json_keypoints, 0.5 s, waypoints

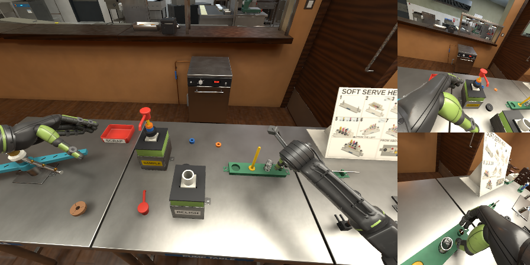R 548 -230 899, 19 17 -97, 61 -79 -2, 30, tips 15 25 124, 23 70 125, 6 69 125, -10 41 66, -22 39 60. L 363 374 1115, 25 -73 -64, -94 -33 0, 96, tips 15 12 123, 21 -106 124, 4 -106 125, -13 -107 122, -28 -104 102. Base. Head 11 43. Camera 103 17 1436, 72 13 -68, 18 -98 0
{"right": {"points": [524.9, -250.5, 1015.2, 532.7, -210.6, 899.5, 563.0, -250.2, 898.7], "thumb": [15.0, 24.5, 124.4], "index": [23.3, 69.7, 125.5], "middle": [6.3, 69.1, 125.4], "ring": [-10.0, 40.6, 66.4], "little": [-21.5, 39.2, 60.0]}, "left": {"points": [333.2, 461.7, 1192.0, 308.5, 355.5, 1115.4, 418.1, 393.5, 1115.3], "thumb": [15.0, 12.0, 123.1], "index": [21.1, -105.6, 124.2], "middle": [4.0, -106.2, 125.3], "ring": [-12.5, -106.9, 121.5], "little": [-28.1, -104.4, 102.2]}, "base": [0.0, 0.0, 0.000], "head": [0.184, 0.746]}

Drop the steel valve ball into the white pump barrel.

{"right": {"points": [525.2, -248.6, 1008.8, 536.9, -212.0, 893.3, 562.0, -244.1, 892.9], "thumb": [15.0, 29.5, 124.4], "index": [23.3, 64.7, 125.5], "middle": [6.3, 64.1, 125.4], "ring": [-10.0, 40.7, 66.3], "little": [-21.3, 39.3, 59.8]}, "left": {"points": [331.7, 461.3, 1191.3, 308.5, 354.4, 1115.1, 417.6, 393.9, 1114.8]}, "base": [0.3, 0.7, 0.000]}
